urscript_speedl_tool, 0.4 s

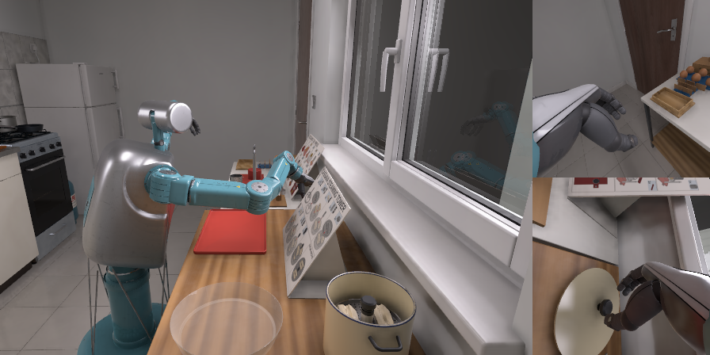R 202 500 1307, 31 88 -35, 74 1 67, 50, tips 15 15 124, 21 79 125, 4 79 125. L -435 322 2035, 42 90 -4, -17 4 -98, 45, tips 15 -17 124, 21 -77 125, 4 -77 126. Base. Camera 573, 0 29 96, 100 -1 0

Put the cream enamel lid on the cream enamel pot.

speedl(in_tool([0.001, 0.003, 0.010, 0.00, 0.00, 0.00]), a=5) # right
rq_move(123) # right
set_thumb([0.000, 0.000, 0.000]) # right
set_index([0.000, 0.000, 0.000]) # right
set_middle([0.000, 0.000, 0.000]) # right
speedl(in_tool([0.000, 0.000, 0.000, 0.00, 0.00, 0.00]), a=5) # left
rq_move(135) # left
set_thumb([0.000, 0.000, 0.000]) # left
set_index([0.000, 0.000, 0.000]) # left
set_middle([0.000, 0.000, 0.000]) # left
set_base([0.000, 0.000, 0.000])
